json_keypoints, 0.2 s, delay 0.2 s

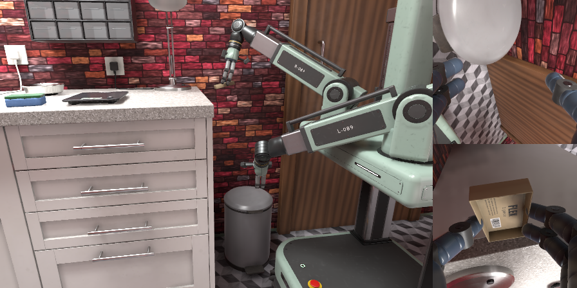R 440 -460 944, 31 16 -94, 1 98 17, 42, tips 0 -32 145, 12 29 147, -12 26 146. L 312 -304 548, -18 -69 -70, -17 -68 72, 85, tips 0 52 146, 12 -50 147, -12 -50 147. Camera 665 792 1039, -14 -95 -29, -99 15 -1
{"right": {"points": [402.6, -479.2, 1056.1, 439.8, -490.5, 938.4, 440.6, -429.6, 949.0], "thumb": [0.0, -31.5, 145.2], "index": [11.5, 29.3, 146.7], "middle": [-11.5, 25.5, 146.0]}, "left": {"points": [333.2, -221.2, 631.9, 302.9, -340.1, 585.9, 320.7, -268.8, 510.5], "thumb": [0.0, 51.9, 145.5], "index": [11.5, -50.5, 146.8], "middle": [-11.5, -50.5, 146.8]}}

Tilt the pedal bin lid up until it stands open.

{"right": {"points": [402.7, -479.5, 1006.0, 439.9, -483.6, 889.6, 440.6, -437.2, 897.7], "thumb": [0.0, -21.1, 143.2], "index": [11.5, 18.0, 144.4], "middle": [-11.5, 20.8, 145.0]}, "left": {"points": [333.2, -221.3, 582.2, 303.0, -340.2, 536.1, 320.8, -268.9, 460.7], "thumb": [0.0, 52.6, 145.7], "index": [11.5, -50.8, 146.8], "middle": [-11.5, -50.8, 146.8]}}
